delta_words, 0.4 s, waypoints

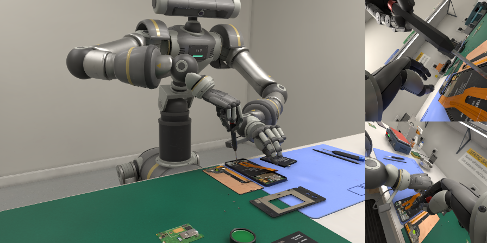R 130 187 730, 21 98 2, 86 -17 -47, 3, tips 14 31 104, 21 47 106, 5 46 105, -8 36 48, -18 34 44. L 226 242 657, 30 57 -76, 14 76 63, 19, tips 13 -24 104, 20 -55 105, 6 -55 105, -8 -34 56, -18 -32 50. Camera 298, 0 23 97, 100 0 0

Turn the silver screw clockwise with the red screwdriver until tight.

R down 1 away 1 ccw 1 close 3t501507498i499495498m500497498r500499501l500500501 L right 0 open 1t500501500i501500500m500500500r500500500l500500500
